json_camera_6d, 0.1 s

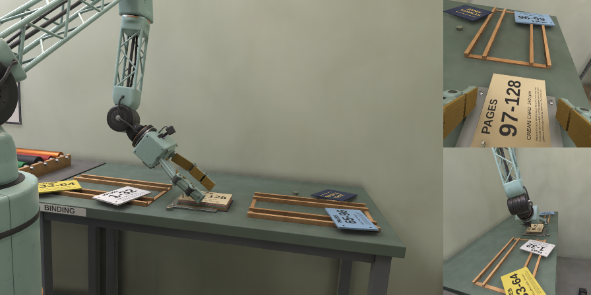R -55 133 1125, 75 66 -5, -20 15 -97, 127. Base. Camera 369, 5 -98 -17
{"arm": {"position": [-0.055, 0.133, 1.125], "rotation": [0.628, -0.739, -0.243, -0.197, 0.151, -0.969], "gripper": 0.127}, "base": [0.000, 0.000, 0.000]}

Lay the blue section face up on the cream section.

{"arm": {"position": [-0.054, 0.121, 1.123], "rotation": [0.629, -0.740, -0.238, -0.188, 0.152, -0.970], "gripper": 0.127}, "base": [0.000, 0.000, 0.000]}
